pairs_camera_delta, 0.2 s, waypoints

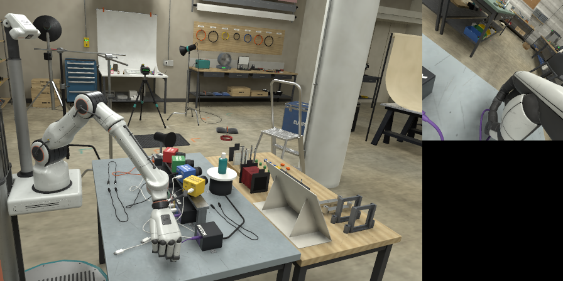R -157 450 1207, -8 95 31, 40 32 -86, 0, tips 25 59 154, 27 74 156, 9 64 89, -14 61 80, -31 59 72. Base. Camera 836, 8 -95 -31

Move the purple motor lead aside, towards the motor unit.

position x=-2 y=+18 z=+6 rotation rx=-0.2 ry=+0.1 rz=-0.3 thumb thumb_x=+4 thumb_y=+25 thumb_z=-16 index index_x=+5 index_y=-24 index_z=-16 middle middle_x=+0 middle_y=+0 middle_z=+0 ring ring_x=+0 ring_y=+0 ring_z=+0 little little_x=+1 little_y=+0 little_z=+0 | base forward=+0 left=+0 turn_left=+0.0
